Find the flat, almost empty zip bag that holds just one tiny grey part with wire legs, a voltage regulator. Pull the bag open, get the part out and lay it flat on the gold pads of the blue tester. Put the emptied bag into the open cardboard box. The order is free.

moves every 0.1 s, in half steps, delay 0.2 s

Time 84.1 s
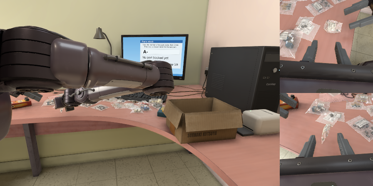C515 R401569440449539577583500556049e509522365 L371561443573561532540500408040e279514357

R485510523502502500497
R486508521
R493504511500500500497
R498500502
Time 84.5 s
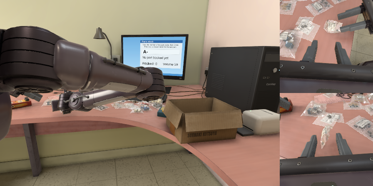C515 R398572445451537579585500553043e505525369 L371561443573561532540500408040e279514357

R500498498500500500497
hold
R500498498500500500497
hold
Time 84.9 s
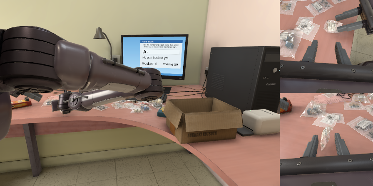C515 R397572445451537579585500553037e504525369 L371561443573561532540500408040e279514357

R502498498500500500497
hold
R500500498500498500497
R500500498
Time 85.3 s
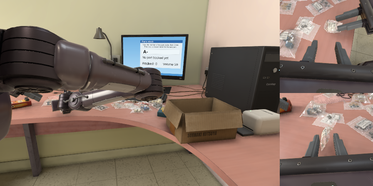C515 R398572445451538579585500553031e504525369 L371561443573561532540500408040e279514357

hold
hold
R500498498500500500497
R498498498500500500496
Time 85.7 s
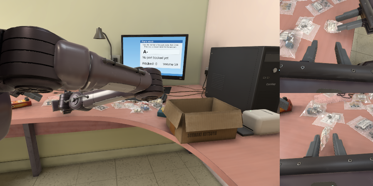C515 R398573445450538578584500554028e505525369 L371561443573561532540500408040e279514357

R498496498
R498496498502502500497
R498496496
R496498496500500500497
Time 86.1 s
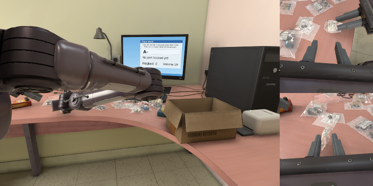C515 R397572445451537579585500553021e504525369 L371561443573561532540500408040e279514357

R496498496
R498498498500500500497
hold
R500498498500500500497
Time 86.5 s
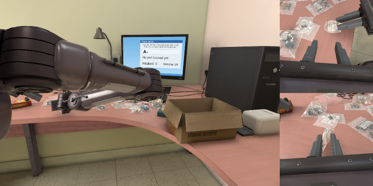C515 R397572444451537579585500553015e504525369 L371561443573561532540500408040e279514357

hold
R500498498500500500497
hold
R500498498500500500497
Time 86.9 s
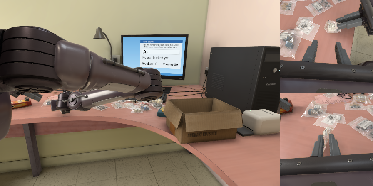C515 R397572444451538579585500553008e504525369 L371561443573561532540500408040e279514357

hold
hold
R501488494
R501478490
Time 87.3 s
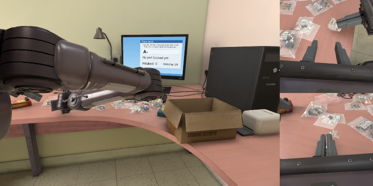C515 R397572444451538579585500553003e504525369 L371561443573561532540500408040e279514357

R501474490500500500496
R501476490
R501484494
hold
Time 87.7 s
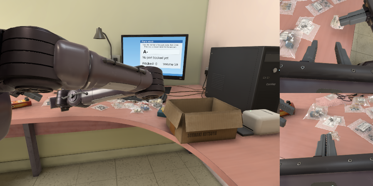C515 R397567442451538579585500553001e506523368 L371561443573561532540500408040e279514357

R500498498
R500498498502500500509
hold
hold
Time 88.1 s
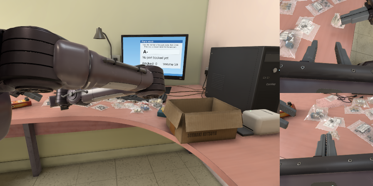C515 R397566442451537579585500553001e506523368 L371561443573561532540500408040e279514357

hold
R500500498500500500509
hold
hold
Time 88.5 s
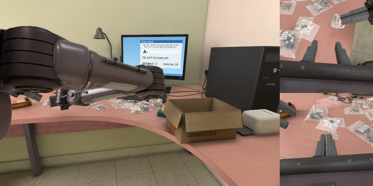C515 R397566442451537579585500553003e506523368 L371561443573561532540500408040e279514357

hold
hold
hold
hold
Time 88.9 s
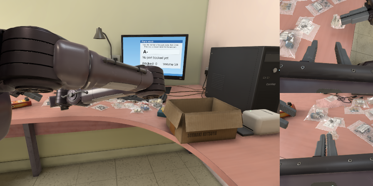C515 R397566442451537579585500553003e506523368 L371561443573561532540500408040e279514357

hold
hold
hold
hold
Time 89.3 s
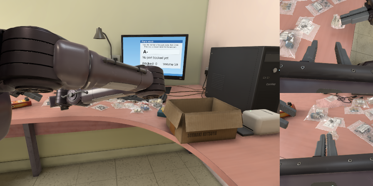C515 R397566442451537579585500553003e506523368 L371561443573561532540500408040e279514357

hold
hold
hold
hold
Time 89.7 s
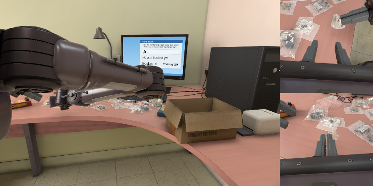C515 R397566442451537579585500553003e506523368 L371561443573561532540500408040e279514357

hold
hold
hold
hold
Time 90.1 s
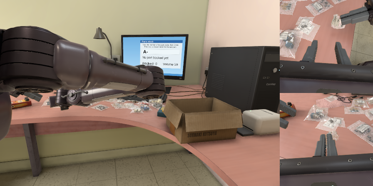C515 R397566442451537579585500553003e506523368 L371561443573561532540500408040e279514357

hold
hold
hold
hold
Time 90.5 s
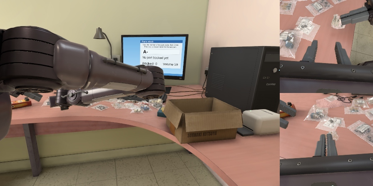C515 R397566442451537579585500553003e506523368 L371561443573561532540500408040e279514357

hold
hold
hold
hold
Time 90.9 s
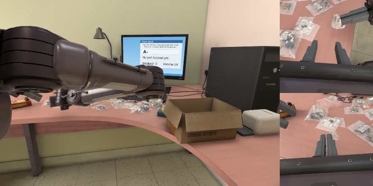C515 R397566442451537579585500553003e506523368 L371561443573561532540500408040e279514357

hold
R500498500485504506500 L502500500501508494516
R502500500472510513500 L506504503501516490500
R504500502468512515500e492484513 L506508503503518488500
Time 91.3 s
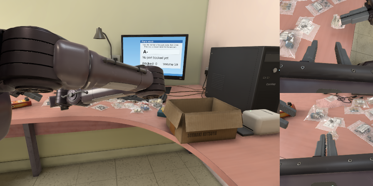C515 R397566442451540578585504552003e506523368 L371561443574560530537500407040e280514358

R504500502468512513500 L506506501504520486500
R502500500466512512500 L506506501502520486500
R502500500466514514500 L506506501502518486500
R502500500468514515500 L506506501504518486500
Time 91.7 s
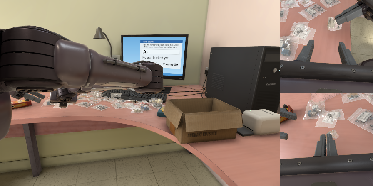C515 R397567443453553570588524540003e504520371 L373563444584552519523498403056e283516361

R502500500468512515500 L506506501504518486500
R502498500466512514500 L506506501504518486500
R502498500466512512500 L506504501504518486500
R502500498468512513500 L504504500501518488500
